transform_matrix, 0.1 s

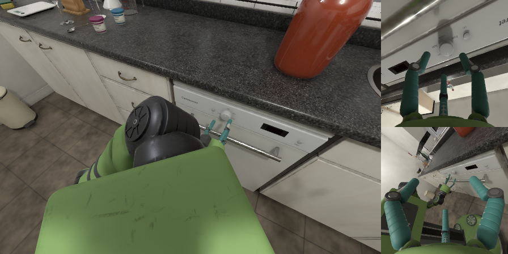R 418 -42 992, -10 99 -11, 96 6 -28, 102. L 289 355 787, 71 71 0, -71 71 -6, 66. Camera 72 70 1240, 17 56 -81, 96 -30 0
right matrix: 0.270 0.958 -0.098 0.418 0.134 0.063 0.989 -0.042 0.954 -0.280 -0.112 0.992; gripper: 0.102
left matrix: 0.041 -0.706 0.707 0.289 -0.039 0.706 0.707 0.355 -0.998 -0.057 0.002 0.787; gripper: 0.066

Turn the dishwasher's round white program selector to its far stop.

right matrix: 0.270 0.958 -0.098 0.418 0.134 0.064 0.989 -0.042 0.954 -0.280 -0.111 0.992
left matrix: 0.041 -0.705 0.708 0.296 -0.038 0.707 0.706 0.367 -0.998 -0.056 0.002 0.785
